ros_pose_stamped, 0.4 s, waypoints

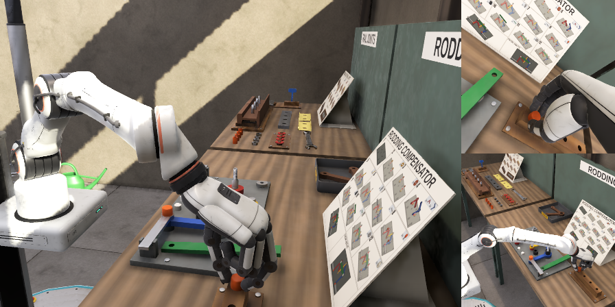R 728 -422 924, 0 0 -100, 100 -4 0, 16, tips 22 48 177, 34 85 178, 9 86 178, -14 57 92, -30 56 83. Base. Camera 794 -997 1341, -13 94 -31, 99 14 2
pose: {position: {x: 0.7282, y: -0.4218, z: 0.9244}, orientation: {x: -0.722, y: -0.692, z: 0.001, w: 0.001}}
gripper: {position: 0.0162}
thumb: {thumb_x: 0.0216, thumb_y: 0.0478, thumb_z: 0.1767}
index: {index_x: 0.0339, index_y: 0.0847, index_z: 0.1780}
middle: {middle_x: 0.0089, middle_y: 0.0859, middle_z: 0.1779}
ring: {ring_x: -0.0139, ring_y: 0.0570, ring_z: 0.0918}
little: {little_x: -0.0302, little_y: 0.0560, little_z: 0.0825}
base: {forward: 0.0000, left: 0.0000, turn_left: 0.000}

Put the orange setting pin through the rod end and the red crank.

pose: {position: {x: 0.7279, y: -0.4216, z: 0.9427}, orientation: {x: -0.722, y: -0.692, z: 0.001, w: 0.001}}
gripper: {position: 0.0012}
thumb: {thumb_x: 0.0224, thumb_y: 0.0619, thumb_z: 0.1730}
index: {index_x: 0.0329, index_y: 0.0793, index_z: 0.1762}
middle: {middle_x: 0.0088, middle_y: 0.0796, middle_z: 0.1753}
ring: {ring_x: -0.0138, ring_y: 0.0573, ring_z: 0.0855}
little: {little_x: -0.0291, little_y: 0.0571, little_z: 0.0777}
